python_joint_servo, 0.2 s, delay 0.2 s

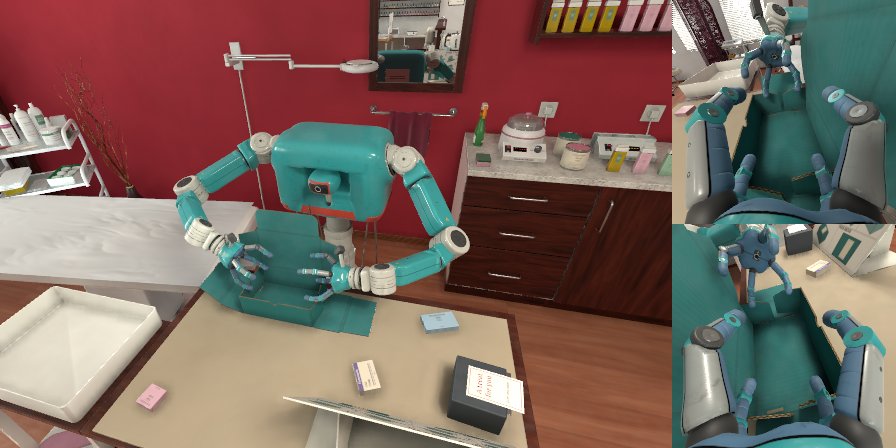R joints 58 50 -54 91 -59 48 -91, 506 -74 131, 4 88 -47, 53 -42 -74, 102, tips 0 -60 123, 60 0 123, 0 55 124, -59 0 123. L joints 40 42 -35 91 -55 55 -123, 485 86 136, 1 -98 -20, -79 -13 60, 106, tips 0 60 123, 59 0 124, 0 -60 123, -59 0 123. Torso joints 397. Base. Camera 1163 422 817, -78 -29 -56, -32 95 -4
right.servo_j([1.017, 0.867, -0.948, 1.596, -1.032, 0.835, -1.584])
right.gripper.move(0.102)
right.move_thumb(0.000, -0.060, 0.123)
right.move_index(0.060, 0.000, 0.123)
right.move_middle(0.000, 0.055, 0.124)
right.move_ring(-0.059, 0.000, 0.123)
left.servo_j([0.704, 0.731, -0.603, 1.585, -0.966, 0.960, -2.143])
left.gripper.move(0.106)
left.move_thumb(0.000, 0.060, 0.123)
left.move_index(0.059, 0.000, 0.124)
left.move_middle(0.000, -0.060, 0.123)
left.move_ring(-0.059, 0.000, 0.123)
torso.move(0.397)
base.move(0.000, 0.000, 0.000)

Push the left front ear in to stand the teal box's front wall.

right.servo_j([0.981, 0.883, -0.951, 1.639, -1.036, 0.814, -1.633])
right.gripper.move(0.114)
right.move_middle(0.000, 0.068, 0.121)
left.servo_j([0.671, 0.733, -0.608, 1.587, -0.956, 0.910, -2.073])
left.gripper.move(0.107)
left.move_index(0.059, 0.000, 0.123)
left.move_middle(0.000, -0.061, 0.123)
left.move_ring(-0.070, 0.000, 0.121)
base.move(0.000, 0.000, 0.001)
